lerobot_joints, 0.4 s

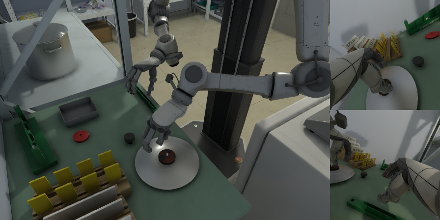R joints 2 25 -63 102 -58 -49 105, 463 -14 931, 48 34 -81, 87 -7 49, 62, tips 12 12 134, 25 90 136, 6 89 135, -11 90 131. L joints 10 34 -47 107 -13 -65 72, 563 216 919, 18 -1 -98, -97 -16 -18, 62, tips 12 -12 134, 25 -89 135, 7 -90 135, -11 -43 71. Torso joints 931. Base. Camera 841 613 1476, -46 -59 -66, -78 62 0
{"right_j1.pos": 2.3, "right_j2.pos": 25.2, "right_j3.pos": -63.4, "right_j4.pos": 102.3, "right_j5.pos": -57.9, "right_j6.pos": -49.2, "right_j7.pos": 105.2, "right_grip.pos": 60, "right_thumb_x.pos": 12.2, "right_thumb_y.pos": 11.7, "right_thumb_z.pos": 134.0, "right_index_x.pos": 24.6, "right_index_y.pos": 89.9, "right_index_z.pos": 135.6, "right_middle_x.pos": 6.4, "right_middle_y.pos": 89.4, "right_middle_z.pos": 135.3, "right_ring_x.pos": -11.2, "right_ring_y.pos": 90.3, "right_ring_z.pos": 131.3, "left_j1.pos": 10.2, "left_j2.pos": 34.4, "left_j3.pos": -47.3, "left_j4.pos": 106.9, "left_j5.pos": -13.2, "left_j6.pos": -65.1, "left_j7.pos": 72.5, "left_grip.pos": 59, "left_thumb_x.pos": 12.2, "left_thumb_y.pos": -11.7, "left_thumb_z.pos": 133.8, "left_index_x.pos": 25.4, "left_index_y.pos": -89.3, "left_index_z.pos": 135.2, "left_middle_x.pos": 6.7, "left_middle_y.pos": -89.6, "left_middle_z.pos": 135.3, "left_ring_x.pos": -10.7, "left_ring_y.pos": -43.3, "left_ring_z.pos": 71.4, "t1.pos": 930.8, "forward.pos": 0.0, "left.pos": 0.0, "turn_left.pos": 0.0}

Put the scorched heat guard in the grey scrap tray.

{"right_j1.pos": 2.2, "right_j2.pos": 25.2, "right_j3.pos": -63.4, "right_j4.pos": 102.4, "right_j5.pos": -57.9, "right_j6.pos": -49.3, "right_j7.pos": 105.1, "right_grip.pos": 60, "right_thumb_x.pos": 12.6, "right_thumb_y.pos": 12.0, "right_thumb_z.pos": 134.0, "right_index_x.pos": 24.6, "right_index_y.pos": 89.9, "right_index_z.pos": 135.6, "right_middle_x.pos": 6.4, "right_middle_y.pos": 89.4, "right_middle_z.pos": 135.4, "right_ring_x.pos": -11.3, "right_ring_y.pos": 90.1, "right_ring_z.pos": 131.3, "left_j1.pos": 13.0, "left_j2.pos": 41.8, "left_j3.pos": -47.4, "left_j4.pos": 109.8, "left_j5.pos": 3.9, "left_j6.pos": -66.8, "left_j7.pos": 64.4, "left_grip.pos": 60, "left_thumb_x.pos": 12.1, "left_thumb_y.pos": -11.7, "left_thumb_z.pos": 133.8, "left_index_x.pos": 25.2, "left_index_y.pos": -89.4, "left_index_z.pos": 135.2, "left_middle_x.pos": 6.7, "left_middle_y.pos": -89.8, "left_middle_z.pos": 135.3, "left_ring_x.pos": -10.7, "left_ring_y.pos": -43.3, "left_ring_z.pos": 71.5, "t1.pos": 930.3, "forward.pos": -0.1, "left.pos": -0.2, "turn_left.pos": 0.0}
